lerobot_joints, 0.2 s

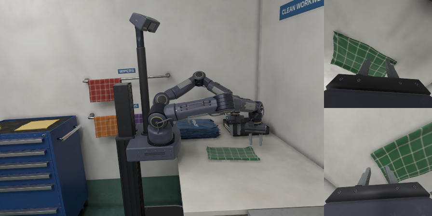R joints 9 75 46 59 -71 75 -18, 624 -90 892, 4 -3 -100, -85 52 -4, 42. L joints 11 62 33 78 -47 58 -38, 555 79 900, -2 -18 -98, 97 24 -7, 43. Torso joints 578. Base. Camera 119 -1312 1420, -3 97 -22, 100 2 -7
{"right_j1.pos": 9.5, "right_j2.pos": 75.1, "right_j3.pos": 46.5, "right_j4.pos": 59.4, "right_j5.pos": -71.0, "right_j6.pos": 75.3, "right_j7.pos": -17.6, "right_grip.pos": 39, "left_j1.pos": 10.7, "left_j2.pos": 61.7, "left_j3.pos": 32.9, "left_j4.pos": 78.4, "left_j5.pos": -47.0, "left_j6.pos": 57.8, "left_j7.pos": -37.9, "left_grip.pos": 39, "t1.pos": 577.8, "forward.pos": 0.0, "left.pos": 0.0, "turn_left.pos": 0.0}

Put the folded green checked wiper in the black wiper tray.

{"right_j1.pos": 12.2, "right_j2.pos": 75.7, "right_j3.pos": 47.9, "right_j4.pos": 59.6, "right_j5.pos": -69.8, "right_j6.pos": 74.8, "right_j7.pos": -28.4, "right_grip.pos": 39, "left_j1.pos": 6.7, "left_j2.pos": 68.0, "left_j3.pos": 33.2, "left_j4.pos": 67.7, "left_j5.pos": -48.1, "left_j6.pos": 63.3, "left_j7.pos": -46.9, "left_grip.pos": 39, "t1.pos": 577.8, "forward.pos": 0.0, "left.pos": -0.1, "turn_left.pos": 0.0}
